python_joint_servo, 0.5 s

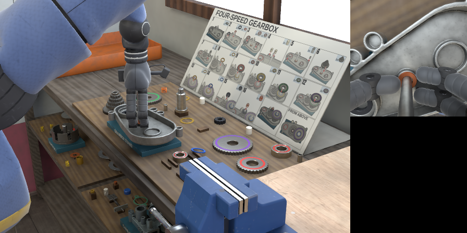R joints 125 25 -126 129 -56 13 -30, 581 -84 53, 0 0 -100, -80 -60 0, 18, tips 0 -22 158, 15 18 160, -15 18 160. Torso joints 549. Base. Camera -299 -922 597, 71 58 -40, 62 -78 -2
arm.servo_j([2.181, 0.432, -2.200, 2.245, -0.980, 0.222, -0.516])
arm.gripper.move(0.018)
arm.move_thumb(0.000, -0.022, 0.158)
arm.move_index(0.015, 0.018, 0.160)
arm.move_middle(-0.015, 0.018, 0.160)
torso.move(0.549)
base.move(0.000, 0.000, 0.000)

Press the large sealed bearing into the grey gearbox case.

arm.servo_j([2.178, 0.429, -2.201, 2.242, -0.980, 0.222, -0.516])
arm.gripper.move(0.038)
arm.move_thumb(0.000, -0.031, 0.159)
arm.move_index(0.015, 0.028, 0.160)
arm.move_middle(-0.015, 0.028, 0.160)
